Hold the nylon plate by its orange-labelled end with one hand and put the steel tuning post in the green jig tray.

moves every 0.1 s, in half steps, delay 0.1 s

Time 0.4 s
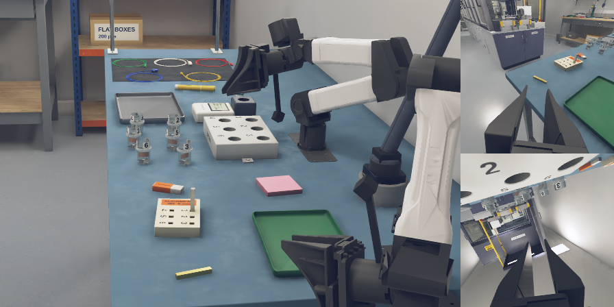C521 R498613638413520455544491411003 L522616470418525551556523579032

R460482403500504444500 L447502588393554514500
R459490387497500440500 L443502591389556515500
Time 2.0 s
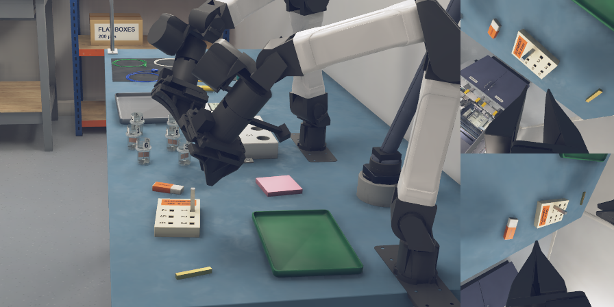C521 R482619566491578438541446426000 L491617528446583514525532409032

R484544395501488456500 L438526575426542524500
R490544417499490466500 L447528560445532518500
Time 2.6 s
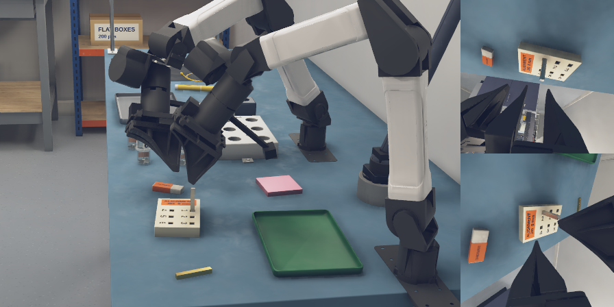C521 R478627552507578438535440428000 L485624539441581499503501400032

hold
R507500489
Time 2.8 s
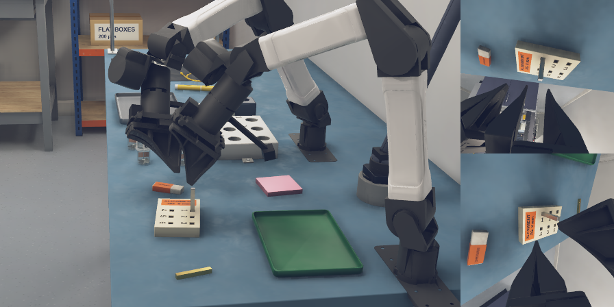C521 R478626552508578438535440428000 L484623539441580498503500400032

R502512478498496498500 L484508503
R493528460494492504500 L488532495498498504500
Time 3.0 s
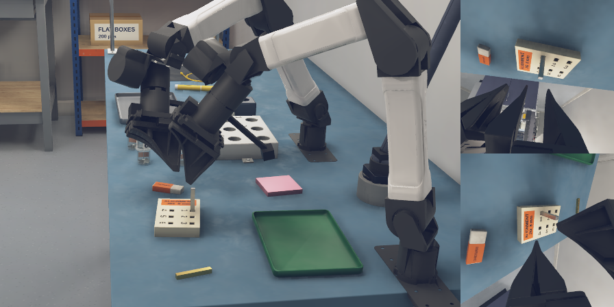C521 R478626551508578438535439429000 L484623539440580498503500400032

R496554452494488504500 L489548491
R505584456496486502500 L493562490496496500500
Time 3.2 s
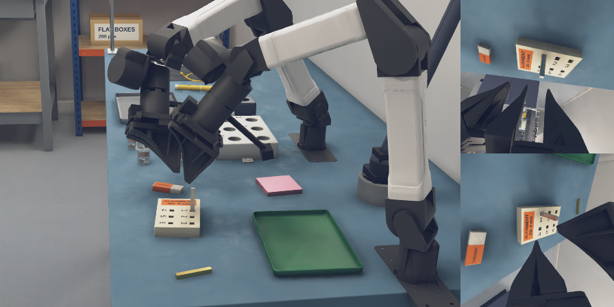C521 R478627550509578438536439429000 L483623539439579499503501400032

R511594465498486500500 L501574488
R514588479500488498500 L503572490494496496500
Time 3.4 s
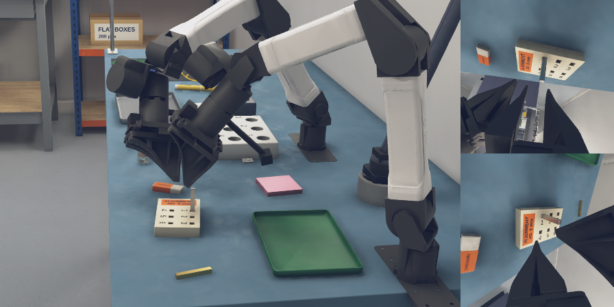C521 R479632547510578438538440430000 L484627538440580498504500400032

R518582497504490496500 L501562492496496498500
R519582513512494495500 L503552492496496498500
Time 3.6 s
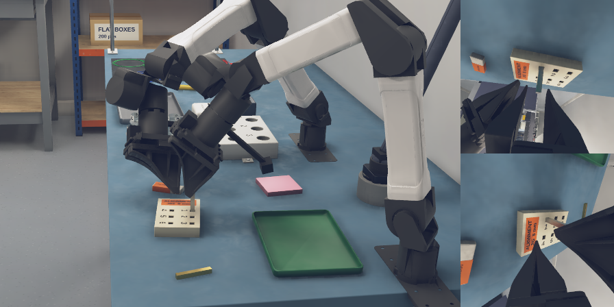C521 R479637547511578439539440430000 L484631538440580497504499400032

R520590527520494494500 L501540492
R521604540528496494500 L500530494
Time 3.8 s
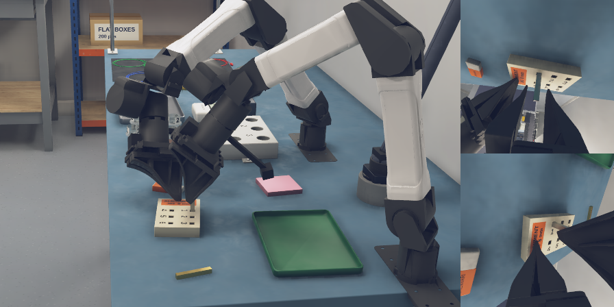C521 R480639547512578439539440430000 L484633537441580497504499400032

R524614546532496494500
R524614548
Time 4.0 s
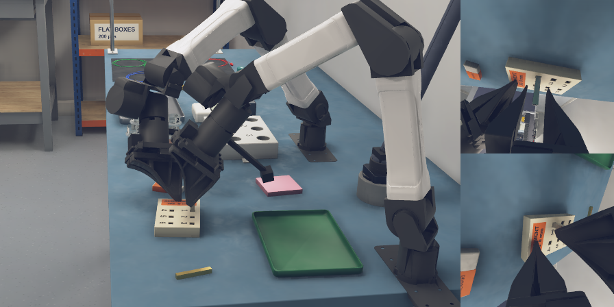C521 R480639547512579439539440430000 L484634537441580496504499400032

R524612546531498492500
L502518494498498498500
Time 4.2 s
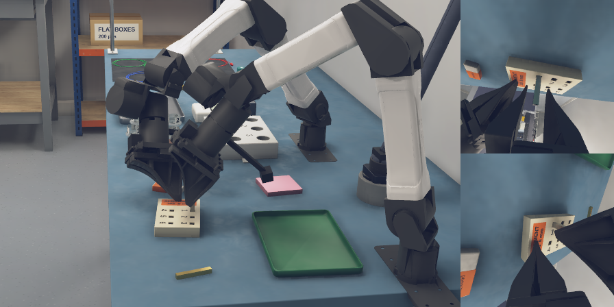C521 R480640547512579439539440430000 L484634538440580497504499400032

hold
L502520494498498498475
hold
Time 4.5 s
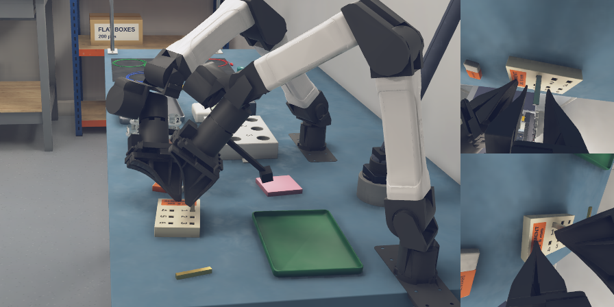C521 R480640547512579439539440430000 L484634537440580497504499400028

hold
hold
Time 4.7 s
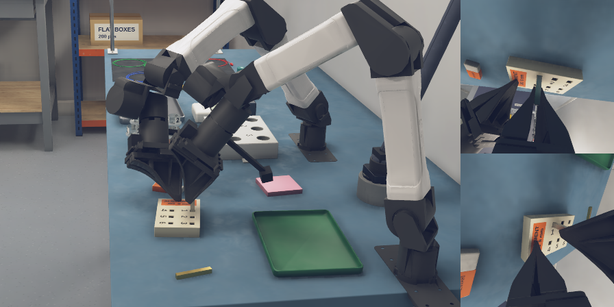C521 R480640547512579439539440430000 L484634538440580497504499400007

hold
L504502494498498498497
L504474494
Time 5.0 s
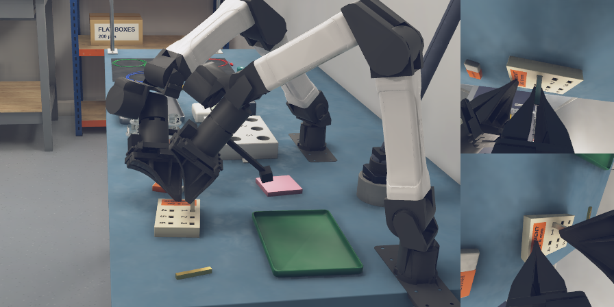C521 R480640547512579439539440430000 L484634538440580497504499400007

L505456492
L507444491
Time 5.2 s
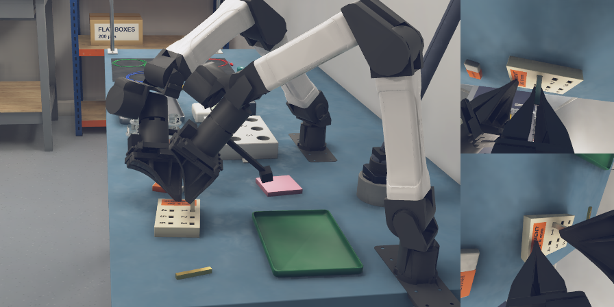C521 R480640547512578439539440430000 L484634538440580497504499400007

L504430494498498500500
L500420496500498504500
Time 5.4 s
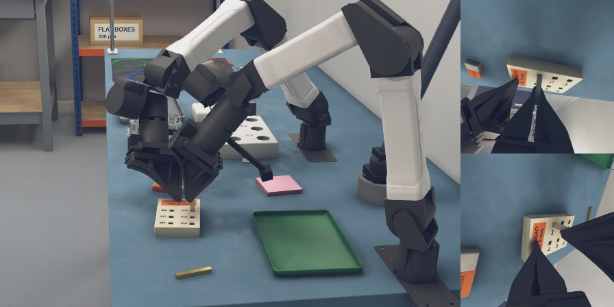C521 R480640547512578439539440430000 L484632538441580497504499400007

L496424498502498506500
L496436498
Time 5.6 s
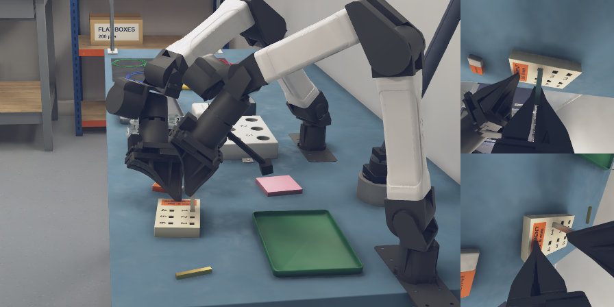C521 R480640547512578439539440430000 L484628537441581496504499400007

hold
hold
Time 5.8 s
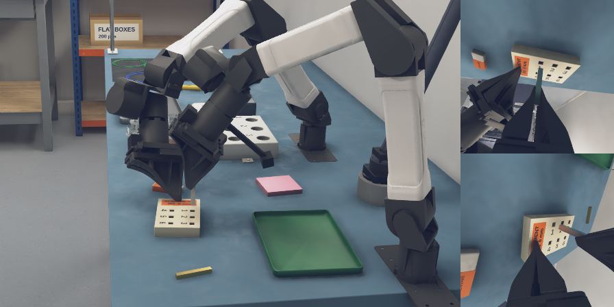C521 R480640547512578439539440430000 L484625538440580497504499400007

L504474496
L537484491500504500500
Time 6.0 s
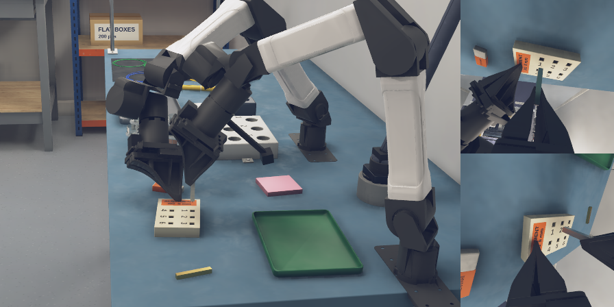C521 R480640547512578439539440430000 L484625537441580497504499400007

L577490484498510496500
L622494472498516494500
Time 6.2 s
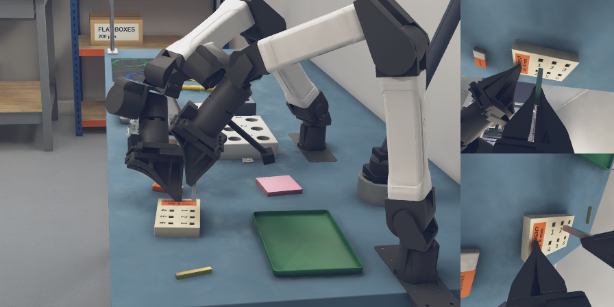C521 R480640547512578439539440430000 L485624537440580497504499400007

L661500461497518492500
L679504456498518494500
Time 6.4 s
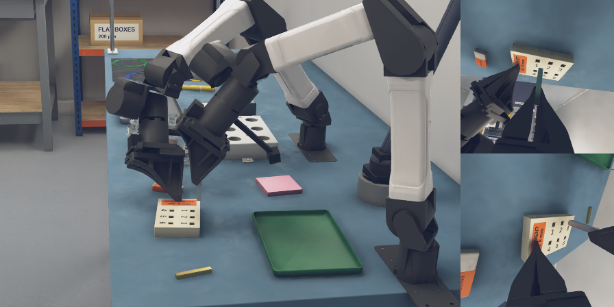C521 R480640547512578439539440430000 L491624535441581498502499400007

L679504452498514496500
L665510455500512502500
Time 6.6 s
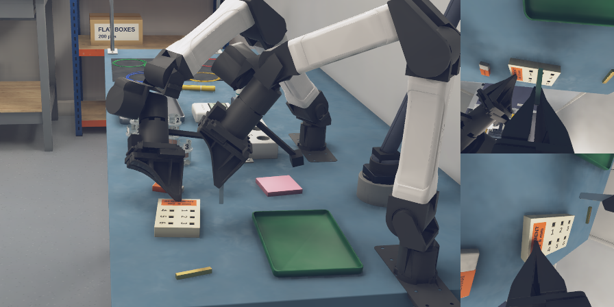C521 R480640547512578439539440430000 L503624533442581500498498400007

L644520463502510506500
L616536475505508508500
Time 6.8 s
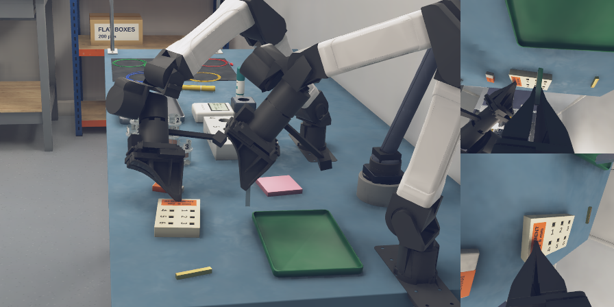C521 R480640547512578439539440430000 L514624531441581503493500400007

L589550485507506510500
L557560490502502506500
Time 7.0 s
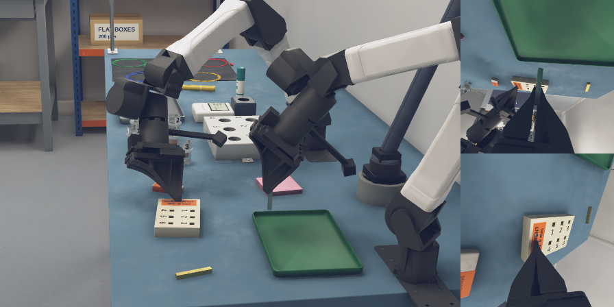C521 R480640547512578439539440430000 L523625529440579507490501400007

L532562494500498502500
L512552495500496500500
